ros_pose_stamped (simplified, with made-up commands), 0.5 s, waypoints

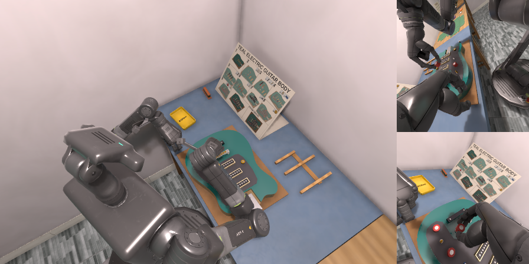R 361 7 974, -4 20 -98, 99 15 -1, 15, tips 15 31 124, 24 60 126, 6 61 125, -10 42 56, -22 42 50. L 304 172 931, 0 0 -100, 0 100 0, 25, tips 15 -27 125, 23 -67 126, 7 -67 125, -10 -40 66, -21 -39 59. Base. Camera 19 -339 1890, 37 41 -84, 65 -76 -9
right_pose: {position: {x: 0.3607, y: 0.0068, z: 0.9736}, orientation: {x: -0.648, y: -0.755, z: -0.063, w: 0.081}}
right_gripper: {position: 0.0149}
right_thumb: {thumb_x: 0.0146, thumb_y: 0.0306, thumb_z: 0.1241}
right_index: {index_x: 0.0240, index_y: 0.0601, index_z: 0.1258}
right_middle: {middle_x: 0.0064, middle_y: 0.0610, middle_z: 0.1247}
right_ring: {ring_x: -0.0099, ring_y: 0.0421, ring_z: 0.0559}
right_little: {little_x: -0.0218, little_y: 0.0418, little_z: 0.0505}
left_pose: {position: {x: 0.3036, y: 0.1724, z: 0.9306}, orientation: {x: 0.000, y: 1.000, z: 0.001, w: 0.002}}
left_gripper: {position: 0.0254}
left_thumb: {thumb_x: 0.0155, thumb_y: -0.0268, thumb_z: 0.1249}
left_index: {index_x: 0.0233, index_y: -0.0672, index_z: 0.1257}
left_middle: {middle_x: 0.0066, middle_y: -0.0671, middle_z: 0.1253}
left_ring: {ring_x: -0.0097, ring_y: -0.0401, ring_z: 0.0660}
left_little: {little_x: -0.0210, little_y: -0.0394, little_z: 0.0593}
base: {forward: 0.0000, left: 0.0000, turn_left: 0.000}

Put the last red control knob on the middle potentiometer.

right_pose: {position: {x: 0.3249, y: 0.0266, z: 0.9285}, orientation: {x: -0.637, y: -0.764, z: -0.059, w: 0.085}}
right_gripper: {position: 0.0002}
right_thumb: {thumb_x: 0.0165, thumb_y: 0.0444, thumb_z: 0.1200}
right_index: {index_x: 0.0223, index_y: 0.0515, index_z: 0.1229}
right_middle: {middle_x: 0.0062, middle_y: 0.0552, middle_z: 0.1221}
right_ring: {ring_x: -0.0105, ring_y: 0.0417, ring_z: 0.0565}
right_little: {little_x: -0.0214, little_y: 0.0418, little_z: 0.0503}
left_pose: {position: {x: 0.3035, y: 0.1726, z: 0.9306}, orientation: {x: 0.000, y: 1.000, z: 0.001, w: 0.002}}
left_gripper: {position: 0.0255}
left_thumb: {thumb_x: 0.0154, thumb_y: -0.0269, thumb_z: 0.1249}
left_index: {index_x: 0.0233, index_y: -0.0671, index_z: 0.1257}
left_middle: {middle_x: 0.0066, middle_y: -0.0679, middle_z: 0.1253}
left_ring: {ring_x: -0.0098, ring_y: -0.0401, ring_z: 0.0658}
left_little: {little_x: -0.0207, little_y: -0.0394, little_z: 0.0593}
